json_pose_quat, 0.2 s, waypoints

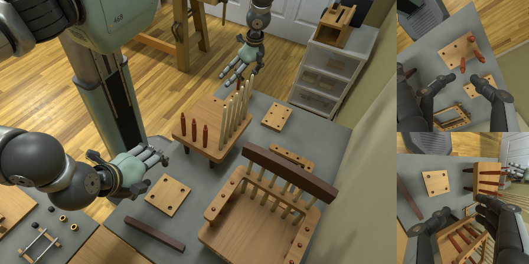R 427 -318 262, 0 64 -77, 0 77 64, 46, tips 0 -32 145, 23 32 146, 0 32 146, -23 31 146. L 427 245 154, -1 0 -100, 57 82 0, 26, tips 0 23 145, 23 -103 129, 0 -21 146, -23 -100 131. Base. Camera 694 -523 823, -33 52 -79, 84 54 0
{"right": {"position": [0.427, -0.318, 0.262], "rotation": [0.002, -0.001, 0.940, 0.342], "gripper": 0.046, "thumb": [0.000, -0.032, 0.145], "index": [0.023, 0.032, 0.146], "middle": [0.000, 0.032, 0.146], "ring": [-0.023, 0.031, 0.146]}, "left": {"position": [0.427, 0.245, 0.154], "rotation": [0.003, -0.297, -0.955, 0.000], "gripper": 0.026, "thumb": [0.000, 0.023, 0.145], "index": [0.023, -0.103, 0.129], "middle": [0.000, -0.021, 0.146], "ring": [-0.023, -0.100, 0.131]}, "base": [0.000, 0.000, 0.000]}

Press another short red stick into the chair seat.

{"right": {"position": [0.428, -0.318, 0.262], "gripper": 0.047, "middle": [0.000, 0.031, 0.146]}, "left": {"position": [0.426, 0.245, 0.146], "gripper": 0.027, "thumb": [0.000, 0.023, 0.144], "ring": [-0.023, -0.104, 0.128]}}
